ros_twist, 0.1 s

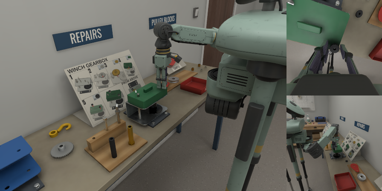R 535 -48 163, 0 0 -100, 28 -96 0, 36. Base. Camera 37 610 536, 62 -63 -47, -74 -68 -5

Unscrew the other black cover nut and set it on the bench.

twist: {linear: {x: 0.001, y: -0.002, z: 0.008}, angular: {x: -0.03, y: -0.07, z: -2.03}}
gripper: {position: 0.042}
cmd_vel: {linear: {x: 0.000, y: 0.000}, angular: {z: 0.00}}
